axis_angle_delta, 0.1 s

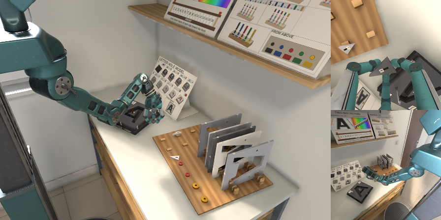R 536 172 935, -1 -2 -100, -55 83 -1, 28, tips 0 -22 152, 19 11 152, -20 12 152. Base. Camera 55 -792 1713, 42 72 -55, 87 -50 1

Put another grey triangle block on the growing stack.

position: -0.6 4.8 1.7; rotation: -0.05 -0.05 1.00 5.5; gripper: 1.4; thumb: 0.0 1.4 -0.6; index: -1.8 -1.0 -0.9; middle: 1.7 -1.0 -0.9
base: 0.0 0.0 0.0
